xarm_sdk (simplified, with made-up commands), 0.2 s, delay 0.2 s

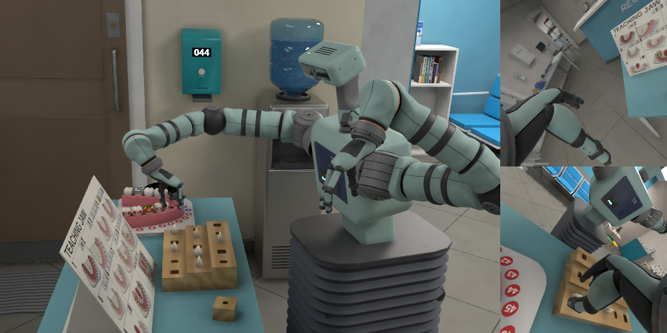R 536 -178 115, 0 0 -100, -86 51 0, 20, tips 13 17 104, 13 62 106, 5 37 62. L 318 449 360, 0 0 -100, -86 -50 0, 81, tips 13 10 103, 18 -89 104, 3 -90 105. Base. Camera 770 1309 736, -29 -90 -32, -96 29 3
right.set_servo_cartesian([536.1, -178.2, 114.7, 179.9, -0.2, -120.6])
right.set_gripper_position(210)
right.move_thumb(12.5, 16.6, 104.4)
right.move_index(12.6, 61.7, 105.6)
right.move_middle(5.1, 36.5, 62.1)
left.set_servo_cartesian([318.5, 448.8, 359.9, 180.0, -0.3, -59.8])
left.set_gripper_position(850)
left.move_thumb(12.7, 10.3, 103.3)
left.move_index(17.8, -89.1, 104.3)
left.move_middle(3.4, -89.6, 105.2)
base.move(0.0, 0.0, 0.0)

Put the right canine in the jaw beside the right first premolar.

right.set_servo_cartesian([537.9, -137.2, 92.9, 179.9, -0.2, -100.4])
right.set_gripper_position(211)
right.move_thumb(12.4, 16.7, 104.4)
right.move_index(12.6, 61.3, 105.7)
right.move_middle(5.0, 36.7, 62.3)
left.set_servo_cartesian([318.1, 449.4, 359.8, 180.0, -0.4, -59.8])
